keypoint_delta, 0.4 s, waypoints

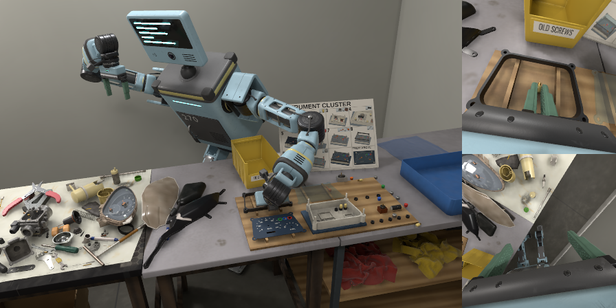R -505 417 1420, 0 100 0, -81 0 59, 110. L 84 769 1083, -9 69 72, 99 0 12, 9. Base. Camera 792, -3 46 89, 100 7 0

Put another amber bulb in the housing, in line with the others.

R500500500 L509455500508507492517513490 B500500500
